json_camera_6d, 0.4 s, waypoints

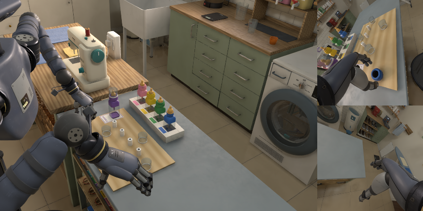R -88 202 768, -4 82 57, 100 0 7, 96, tips 15 -12 123, 21 106 124, 4 106 125, -13 107 122, -28 104 102. L -371 57 1514, -4 82 57, -93 -24 29, 60, tips 15 -9 125, 24 -84 125, 6 -85 126, -10 -40 66, -22 -39 60. Base. Camera 987, 4 -82 -57
{"right": {"position": [-0.088, 0.202, 0.768], "rotation": [-0.063, -0.573, 0.817, 0.997, -0.004, 0.074], "gripper": 0.096, "thumb": [0.015, -0.012, 0.123], "index": [0.021, 0.106, 0.124], "middle": [0.004, 0.106, 0.125], "ring": [-0.013, 0.107, 0.122], "little": [-0.028, 0.104, 0.102]}, "left": {"position": [-0.371, 0.057, 1.514], "rotation": [-0.371, 0.516, -0.772, -0.928, -0.240, 0.286], "gripper": 0.060, "thumb": [0.015, -0.009, 0.125], "index": [0.024, -0.084, 0.125], "middle": [0.006, -0.085, 0.126], "ring": [-0.010, -0.040, 0.066], "little": [-0.022, -0.039, 0.060]}, "base": [0.000, 0.000, 0.000]}

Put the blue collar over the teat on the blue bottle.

{"right": {"position": [-0.088, 0.203, 0.768], "rotation": [-0.063, -0.573, 0.817, 0.997, -0.005, 0.074], "gripper": 0.096, "thumb": [0.015, -0.012, 0.123], "index": [0.021, 0.106, 0.124], "middle": [0.004, 0.106, 0.125], "ring": [-0.013, 0.107, 0.122], "little": [-0.028, 0.104, 0.102]}, "left": {"position": [-0.374, 0.069, 1.523], "rotation": [-0.372, 0.516, -0.772, -0.927, -0.242, 0.285], "gripper": 0.060, "thumb": [0.015, -0.010, 0.125], "index": [0.024, -0.085, 0.125], "middle": [0.006, -0.085, 0.126], "ring": [-0.010, -0.040, 0.066], "little": [-0.021, -0.040, 0.060]}, "base": [0.000, 0.000, 0.000]}
